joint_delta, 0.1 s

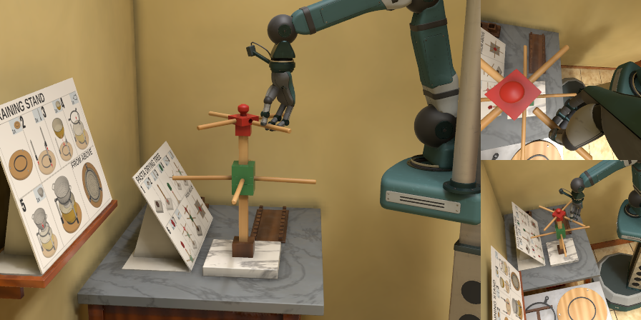R joints -37 4 106 70 146, 411 273 412, 19 57 -80, -25 -76 -60, 7, tips 15 36 124, 21 58 125, 4 58 125. Torso joints 695. Base. Camera -419 1698 754, 52 -81 -26, -84 -54 0

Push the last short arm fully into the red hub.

R501498502496498493t501511496i499493498m500495498 B500500500
